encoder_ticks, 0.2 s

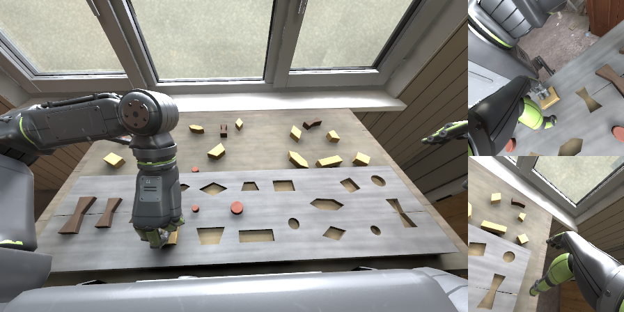R joints 115 113 -75 126 -90 91 -158, 278 -471 160, 1 0 -100, 99 -16 1, 96, tips 15 -12 123, 21 106 124, 4 106 125, -13 107 122, -28 104 102. L joints 90 39 -77 131 134 -99 -84, 206 138 80, 4 1 -100, 100 -5 4, 43, tips 15 -16 124, 24 -74 125, 6 -74 124, -10 -41 66, -21 -40 60. Torso joints 242. Base. Head -2 51. Camera 94 -6 425, 63 -2 -78, -4 -100 0
3352,3333,1191,3486,1028,3083,245,96,15,-12,123,21,106,124,4,106,125,-13,107,122,-28,104,102,3074,2496,1172,3542,3575,924,1091,43,15,-16,124,24,-74,125,6,-74,124,-10,-41,66,-21,-40,60,242,0,0,2048,2022,2630

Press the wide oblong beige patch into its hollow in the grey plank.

3353,3333,1193,3485,1030,3085,245,96,15,-12,123,21,106,124,4,106,125,-13,107,122,-28,104,102,3093,2493,1190,3542,3587,920,1106,57,15,-13,124,23,-86,126,6,-86,126,-10,-41,66,-22,-40,59,241,0,0,2048,2022,2630
